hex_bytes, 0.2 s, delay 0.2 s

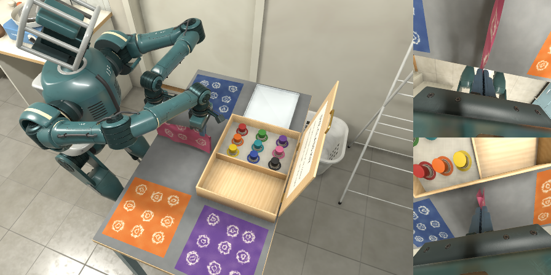R -60 948 754, 0 100 0, -38 0 -92, 2. L -230 948 825, -1 100 1, -39 1 -92, 2. Base. Camera 1091, -4 79 61, 100 5 0

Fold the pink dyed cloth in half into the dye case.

7FF803726800800800F8C80C7FC71A800800800F8C800800800
